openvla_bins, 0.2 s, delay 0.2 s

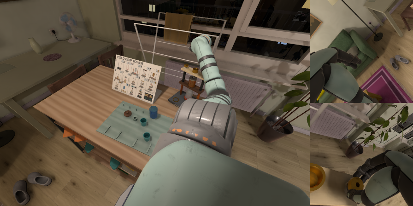R 306 -182 752, -1 69 72, 96 -18 19, 21, tips 13 22 104, 20 55 106, 5 56 105. L -562 227 16, -1 70 72, 89 33 -31, 81, tips 13 10 103, 18 -89 104, 3 -90 105. Base. Head -63 46. Camera 698, 0 -69 -72

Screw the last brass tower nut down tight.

129 128 127 128 92 92 78 128 126 128 128 131 128 128 129 128 128 128 128 128 128 128 255 128 128 128 128 128 128 128 128 128 128 128 128 128 128
